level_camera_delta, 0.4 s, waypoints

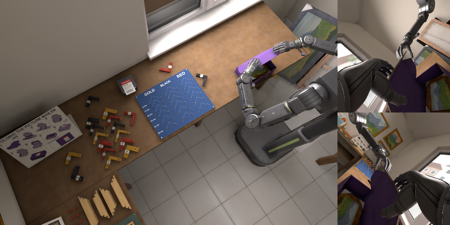R 759 1469 948, -66 75 -1, -73 -64 -24, 68, tips 12 0 105, 17 82 105, 3 79 105, -11 79 103, -23 80 90. L 585 1469 838, 29 75 59, -53 64 -55, 68, tips 13 0 104, 18 -82 105, 3 -78 105, -10 -79 102, -23 -78 91. Base. Camera 2444, -1 95 32, 100 1 0

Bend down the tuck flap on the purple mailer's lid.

R516521488484528486485t500500500i500491501m500500500r500500500 L504521480480472491485t500500500i499509501m500500500r500500500l499498499 B500500500
